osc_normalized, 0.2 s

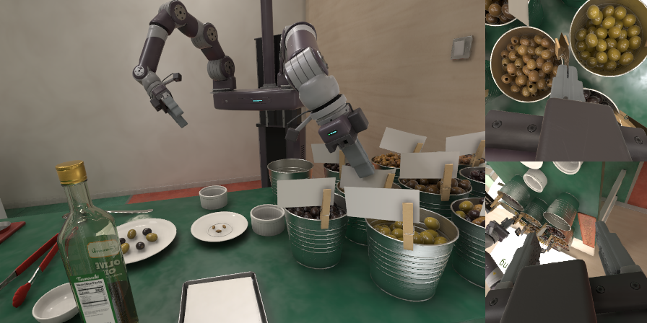R 457 -45 270, -3 73 -68, -61 -55 -57, 72. L 520 571 193, -23 45 -87, 97 15 -18, 0. Camera 1052 690 376, -75 -60 -29, -61 79 -7

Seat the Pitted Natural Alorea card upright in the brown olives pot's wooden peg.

[0.000, 0.000, 0.000, 0.000, 0.000, 0.000, -0.54, 0.000, 0.000, 0.000, 0.000, 0.000, 0.000, 0.99]
